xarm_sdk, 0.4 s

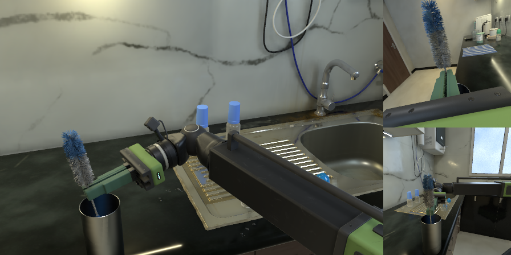R 192 848 190, -85 49 -17, 50 87 0, 4. Camera -302 376 667, 80 39 -45, 44 -90 0
arm.set_servo_cartesian([191.9, 847.6, 190.4, -179.9, -80.3, 149.9])
arm.set_gripper_position(28)

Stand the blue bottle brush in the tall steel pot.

arm.set_servo_cartesian([191.6, 847.8, 165.3, -179.9, -81.1, 149.9])
arm.set_gripper_position(35)
